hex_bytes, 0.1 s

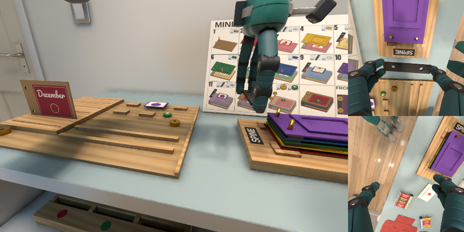R 327 -9 85, 0 100 0, -20 0 98, 114, tips 0 -66 145, 12 65 147, -12 65 147. L 133 59 268, 1 100 0, -24 0 -97, 95, tips 0 59 146, 12 -53 147, -12 -52 147. Base. Head 30 21. Camera 1021, 0 36 93, 100 0 0

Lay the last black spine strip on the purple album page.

80080080080080080017B8008008008008008008008008008A57E98048008008005DE800800800800800800800800800800800800800800
